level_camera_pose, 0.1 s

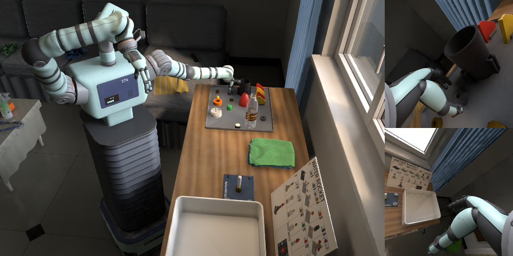R -185 598 978, 0 100 0, 54 0 -84, 81, tips 13 -10 103, 18 89 104, 3 90 105. L 228 1198 1862, 0 100 0, -28 0 -96, 48, tips 12 -9 104, 18 -69 105, 3 -69 105. Base. Camera 1242, -1 63 77, 100 2 0
R454650495500600500554500416081t500500500i500500500m500500500 L557800715500600500472500404048t500500500i500500500m500500500 B500500500

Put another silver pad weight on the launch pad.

L558801715m500499500
